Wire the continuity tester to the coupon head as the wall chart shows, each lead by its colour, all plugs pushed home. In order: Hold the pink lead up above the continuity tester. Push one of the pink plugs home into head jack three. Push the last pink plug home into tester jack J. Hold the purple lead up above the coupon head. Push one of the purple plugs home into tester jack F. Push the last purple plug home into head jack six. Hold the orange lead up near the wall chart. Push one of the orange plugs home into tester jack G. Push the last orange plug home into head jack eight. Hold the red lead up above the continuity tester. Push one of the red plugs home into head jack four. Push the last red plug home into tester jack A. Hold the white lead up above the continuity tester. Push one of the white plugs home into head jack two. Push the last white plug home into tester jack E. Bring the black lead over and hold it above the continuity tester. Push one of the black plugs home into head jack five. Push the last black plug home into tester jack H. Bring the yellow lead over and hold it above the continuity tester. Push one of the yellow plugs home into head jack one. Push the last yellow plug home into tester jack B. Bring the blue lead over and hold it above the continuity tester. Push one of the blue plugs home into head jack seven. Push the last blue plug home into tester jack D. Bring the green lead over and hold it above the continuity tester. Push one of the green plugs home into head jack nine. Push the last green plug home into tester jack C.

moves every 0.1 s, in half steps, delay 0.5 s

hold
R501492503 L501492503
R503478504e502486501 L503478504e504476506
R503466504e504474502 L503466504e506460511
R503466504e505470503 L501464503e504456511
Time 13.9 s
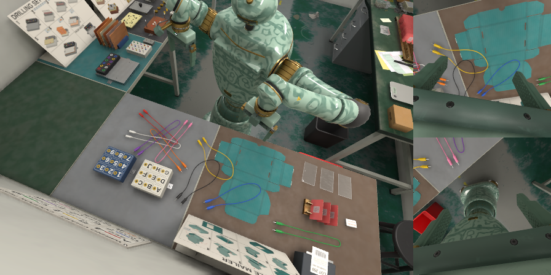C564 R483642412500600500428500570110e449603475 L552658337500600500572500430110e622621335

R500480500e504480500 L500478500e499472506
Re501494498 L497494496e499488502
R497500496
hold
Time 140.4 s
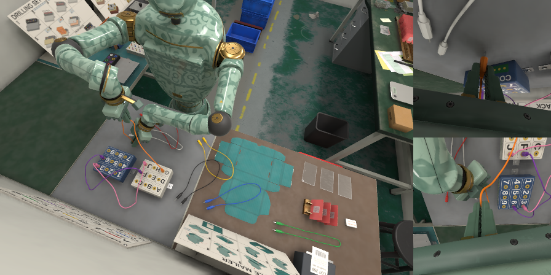C564 R431655341503600497485497401002e381624393 L424709342447578467542491410011e519647338

R448540394469502472500 L452462460505488504500
R454554401472502476500 L447488453503488504500
R467556414475500482500 L455512455504490502500
R482542439484502488500 L472536471501494503500
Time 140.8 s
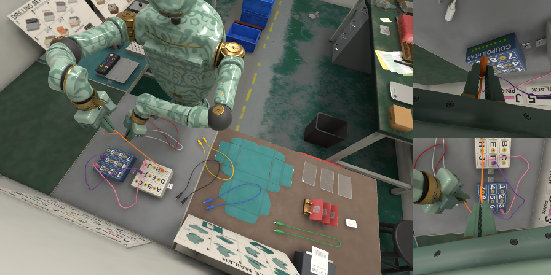C564 R425650323518597482484485402002e383627391 L421693340448579467547493412011e517636339

R501528461492502494500 L488552488499496502500
R521526474 L496554498499498502500
R532528484 L500544500
R523518493 L502526501e503524499
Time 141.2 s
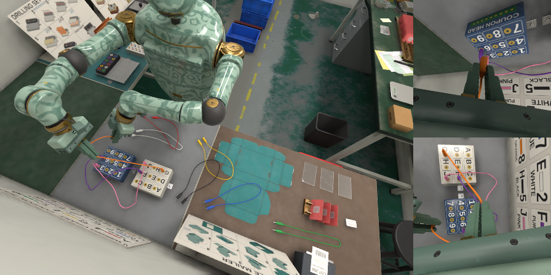C564 R415659301537586464479470407002e386638388 L411687331450579465554497416011e508636341

hold
hold
hold
hold
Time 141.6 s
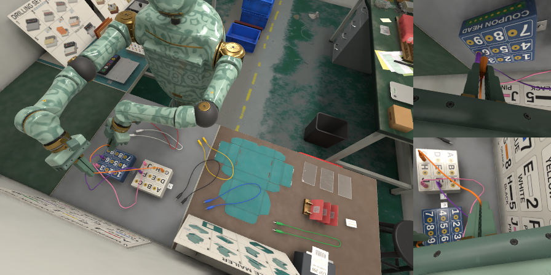C564 R416666292540582459477466409002e393640385 L408697328450579464557498418011e506643342

hold
L499506497
L501514494
L500518496
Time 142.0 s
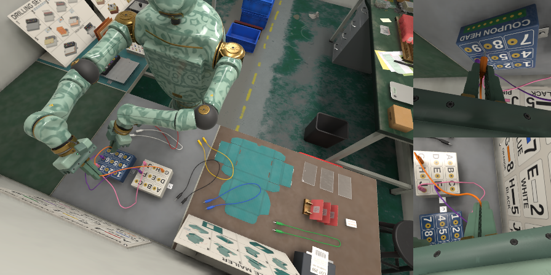C564 R418668292540582459477466409002e393640385 L408699328450579464556498417011e506645342

L501516498
L500514500
L502512501
hold
hold
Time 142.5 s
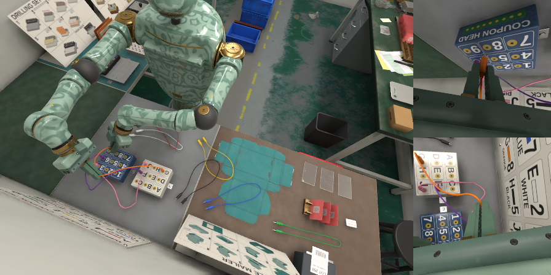C564 R418668292540582459477466409002e393640385 L408702327450579464556498417011e506646342

hold
hold
R500498500500500500529 L500502500
L500504500
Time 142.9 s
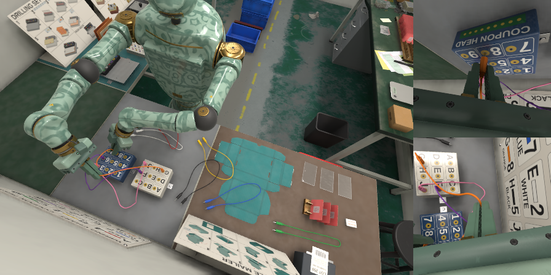C564 R418667292540582459477466409002e393640385 L408704327450579464556498417011e506647342

L500508500
L502514501
L502518501
L500522500
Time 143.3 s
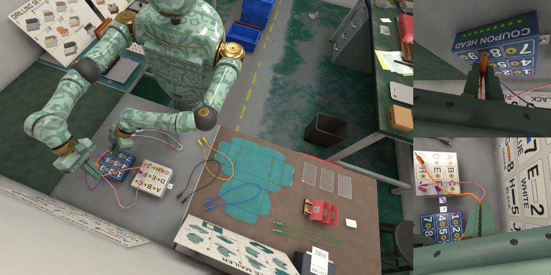C564 R418668292540582459477466409003e393640385 L408704327450579464556498417011e506648342

R500498500 L500524500
R496486505
R489472510
R485462513
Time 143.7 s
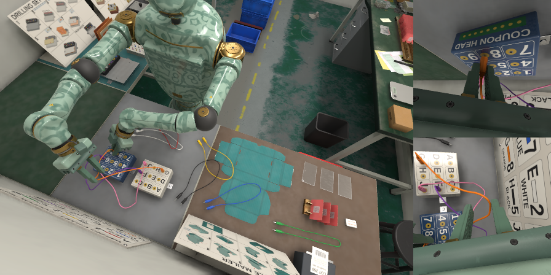C564 R418667292540582459477466409031e393640385 L408705327449578464556498417011e506648342

R485460513
R486460511 L500510500
R486466511 L500504500
R492480507 L500498500
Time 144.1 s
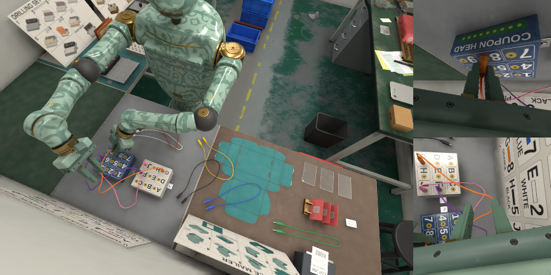C564 R417664293540582459477466409031e392639385 L408706327449578464556498417011e506649342

L500496500
L502494501
hold
hold
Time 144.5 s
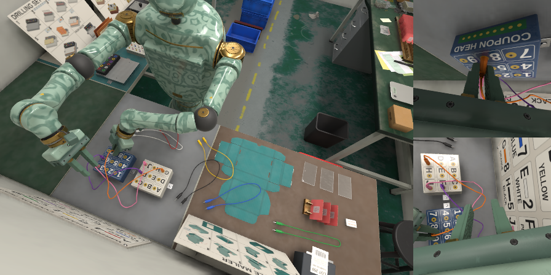C564 R414657295540582459477465409031e389635387 L408706327449578464556498417011e506649342

hold
hold
hold
R503498504
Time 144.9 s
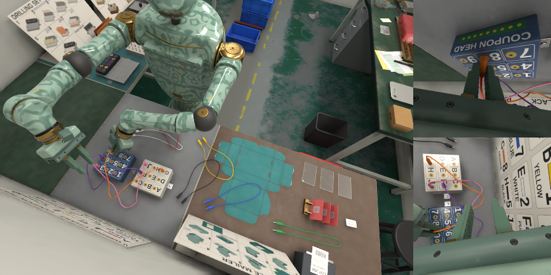C564 R413655296540582459477466409031e388635387 L408706327450579464556498417011e506648342

hold
hold
R502500501
hold
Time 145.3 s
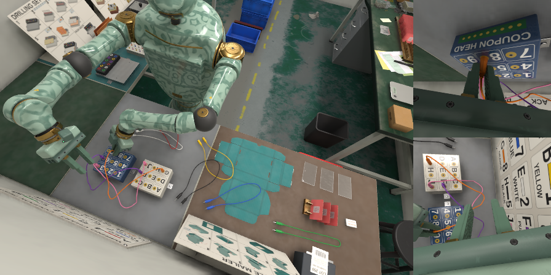C564 R413655296540582459477466409031e388635387 L408706327450579464556498417011e506648342

L502494501500500500510
hold
hold
hold
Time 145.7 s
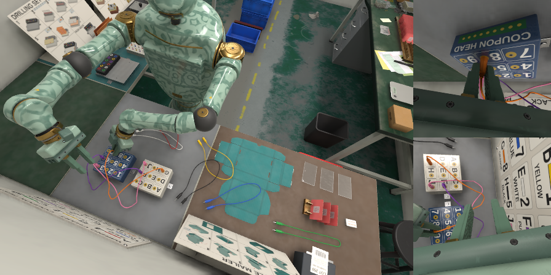C564 R414655296540582459477466409031e388635387 L408706327450579465556498417011e506648342

hold
hold
R500500504499498502500 L503500504
R499500513500490504500 L511482510
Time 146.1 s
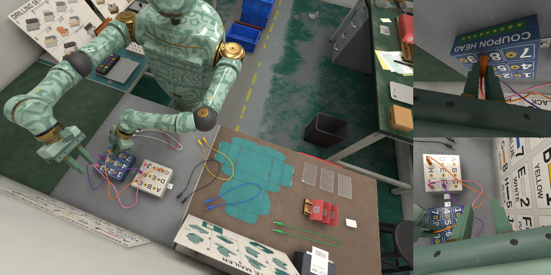C564 R414655296540582459477466409031e388635387 L408706327450579465556499417011e506648342

R497500525500478509500 L525458518
R497502540500464515500 L540432528
R495510553500454520500 L551420537
R493512558500450520500 L556426537503490499500
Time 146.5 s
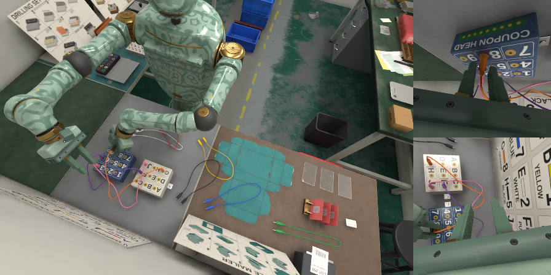C564 R414655296540582459478465409031e388635387 L408705327450579465556499417021e506648342

R491514558501448521500 L554442530510478498500e530460497
R490514559502446523500 L550466521516464499500
R492512560501446522500 L547488513521452499500
R490512559501448522500 L544496510523448498500
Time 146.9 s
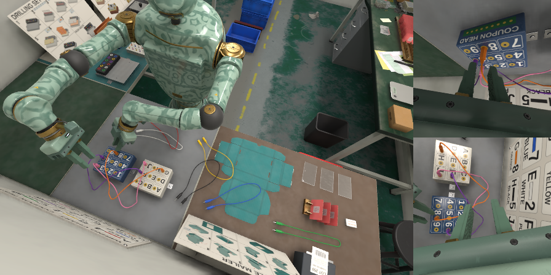C564 R413657304540586468505464407031e383634389 L416692332450579464556499417021e514638339

R488512558501448522500 L541496511523446498500
R489510557502446523500 L543494511523446498500
R489510557502446523500 L543494511522446499500
R489512557501446521500 L545496512522446499500
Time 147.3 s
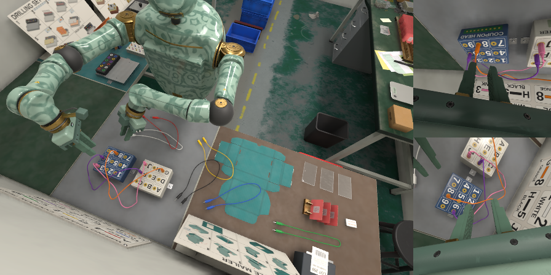C564 R411660316534592483546467417031e377633393 L427684337459582461575507434021e518632339

R487512556501448521500 L542496513523446498500
R487510556501448522500 L542494513523446498500e508506497
R489508552501446521500 L542492513522446499500
R490508546500446518500 L542494515522448499500
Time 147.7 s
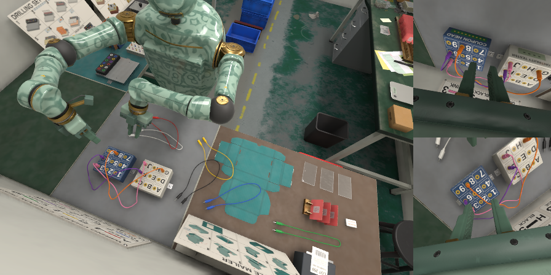C564 R408663328522597494579479442031e372630398 L436683339475589463595515471021e519629339

R492508540500446513500 L542494515522448499500
R494506532501446507500 L540494514522446499500
R497506525500444504500 L540494514522446499500
R499506522499444502500 L540494514522448499500
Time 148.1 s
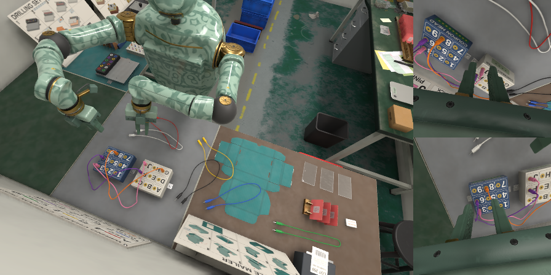C564 R405666341505600499598495483031e367626403 L446682342490596473597516519021e521630339

R497506521502444501500e488506512 L539494516522448499500
R498504519503444499500e491502509 L533494513518446500500
R498506519501444498500 L528494511513446500500
R498504519500444500500 L526498510509446500500e516524499
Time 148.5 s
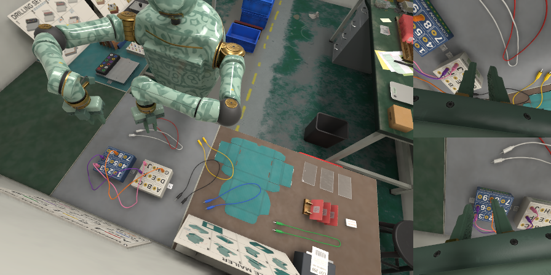C564 R404667347500600499598500520031e364624407 L454681345497599485584511554021e526632338

R498504519500444500500 L523498508504444500500
R498506519500444500500 L522498506500442500500
R498506519501444498500 L520498505500442500500
R498504519501444498500 L519500507500444500500
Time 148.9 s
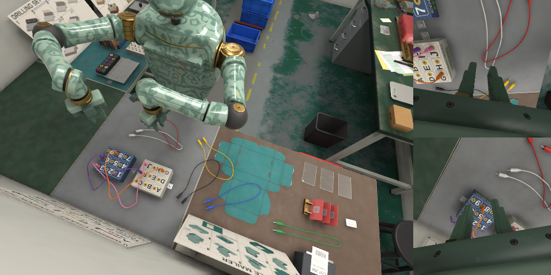C564 R403669351500600500581500559031e361624410 L461680348500600498555502583021e531636337

R498504519502444501500 L519500507501444498500
R499506522502444501500 L520500505501444498500
R498506519499444502500 L520498505500442500500e513520501
R496506518496444503500 L520498505498442499500e513522501
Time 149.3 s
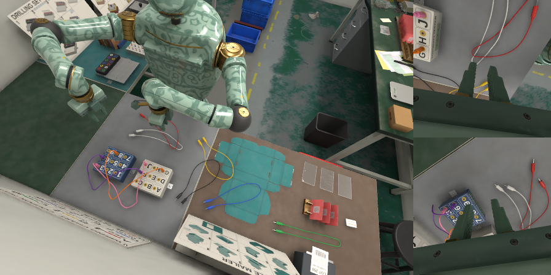C564 R402670355500600499549501587031e359623413 L466679349500600500515500599021e535640337

R498504519496444505500 L521498508500444500500e517510501
R497504516493444506500 L521500508500444500500e517500501
R497504516492446507500 L517500506500442500500e513502501
R497504516491446509500 L511508510501442498500e508504502
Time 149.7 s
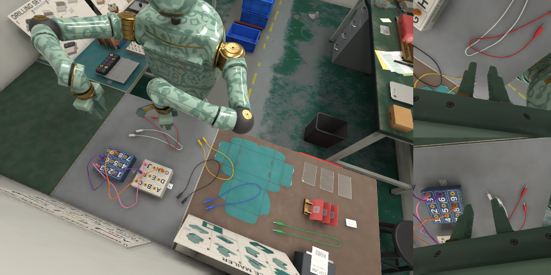C564 R402672359499600499502501600031e357622416 L471679350500600500466500594021e538644337

R497504516491446509500 L502518514501442498500
R497506516492446507500 L484538521500444500500e480528500
R498506514492444507500 L466558530500444500500e462542500
R498506514490444507500 L450574536500442500500e448546502
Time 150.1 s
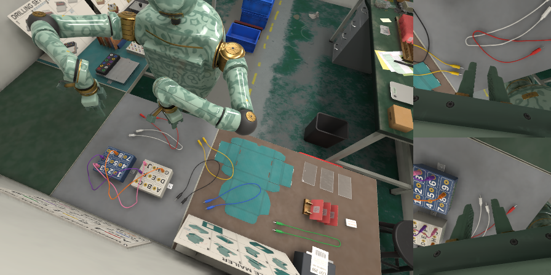C564 R401673362496600493466505594031e355621421 L474679351499600500433500575021e542645337

R499504517489446508500 L442582539500442500500e441552508
R499504517489446508500 L445576538500450500500e445546510
R500504515491446509500 L456562532500458500500e455540512
R500504515492446507500 L471540520499472502500e472526507
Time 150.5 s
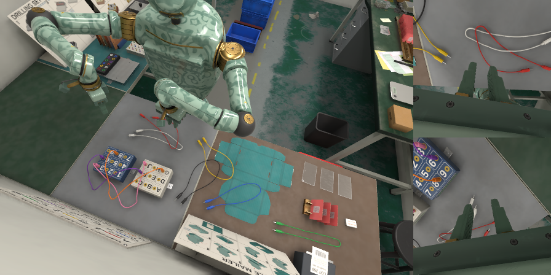C564 R400674366494599484430507571031e352621426 L471688356500600500408500540021e538651338

R501506516490444507500 L485520508499486502500e488510503
R508512515490446507500 L496506505e497502501
R518522513490446507500 Le502500501
R538542509488448503500
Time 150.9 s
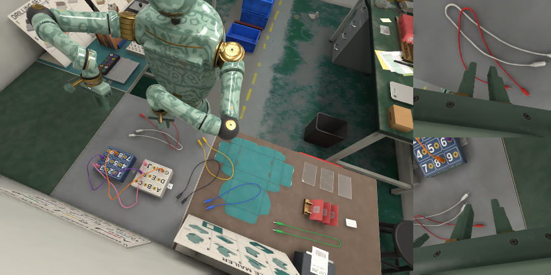C564 R400676369496597474407506536031e349622433 L460704364501600500400501503021e526661340

R556558504487448499500
R571574500488450497500 L500500500
R578582499486452496500
R575576500487456494500
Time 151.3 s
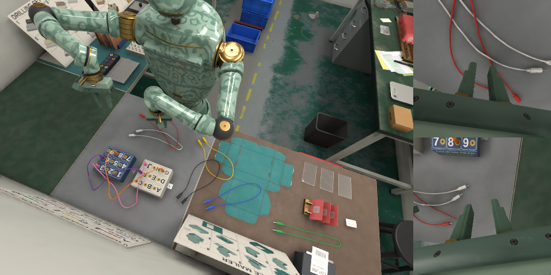C564 R401679372503594467400501494031e346626439 L458707365500600499400500496021e524662340

R562562500492464494500
R542540500493476497500
R520520500496490498500
R508508502
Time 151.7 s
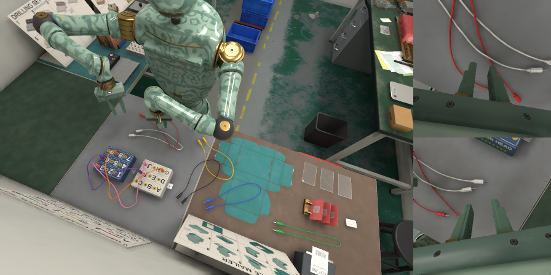C564 R418696372520590462411500454031e346634433 L458707365500600500400500497021e524662340

hold
hold
hold
R500498500500498500500
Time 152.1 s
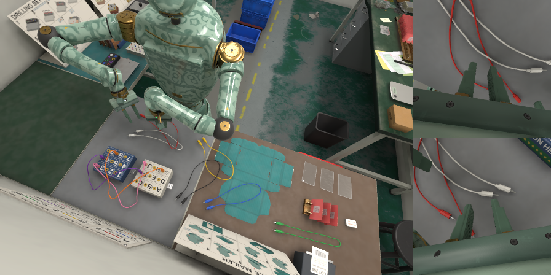C564 R425704371527589462419499441031e348640427 L458707365500600499400500497021e524662340

B500501500
B500509500
B500523500
B499535500
B499539500
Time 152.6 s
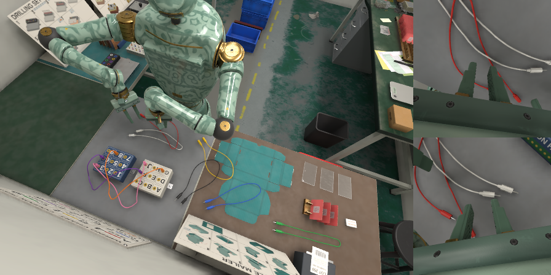C564 R425704371528588462420500440031e348641427 L458707365500600500400500497021e524662340

B500535500
B500524500
hold
L496498503500500500500
